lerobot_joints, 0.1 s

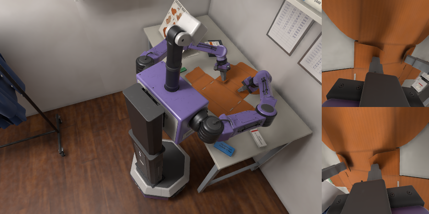R joints 86 25 79 61 -42 -77 46, 621 -88 31, -3 42 -91, 6 -90 -42, 0. L joints 85 25 81 67 -50 -72 59, 610 53 30, 3 -42 -90, 6 -90 43, 0. Torso joints 699. Base. Camera -363 -432 1086, 36 44 -82, 79 -62 1
{"right_j1.pos": 86.2, "right_j2.pos": 25.0, "right_j3.pos": 79.2, "right_j4.pos": 60.7, "right_j5.pos": -41.9, "right_j6.pos": -77.4, "right_j7.pos": 46.0, "right_grip.pos": 0, "left_j1.pos": 85.2, "left_j2.pos": 24.9, "left_j3.pos": 81.0, "left_j4.pos": 67.2, "left_j5.pos": -50.2, "left_j6.pos": -71.7, "left_j7.pos": 59.5, "left_grip.pos": 0, "t1.pos": 699.2, "forward.pos": 0.0, "left.pos": 0.0, "turn_left.pos": 0.0}

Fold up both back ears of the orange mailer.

{"right_j1.pos": 85.8, "right_j2.pos": 24.9, "right_j3.pos": 78.9, "right_j4.pos": 60.8, "right_j5.pos": -42.2, "right_j6.pos": -76.6, "right_j7.pos": 45.7, "right_grip.pos": 0, "left_j1.pos": 84.8, "left_j2.pos": 24.6, "left_j3.pos": 80.7, "left_j4.pos": 66.8, "left_j5.pos": -50.4, "left_j6.pos": -71.0, "left_j7.pos": 59.0, "left_grip.pos": 0, "t1.pos": 699.2, "forward.pos": 0.0, "left.pos": 0.0, "turn_left.pos": 0.0}
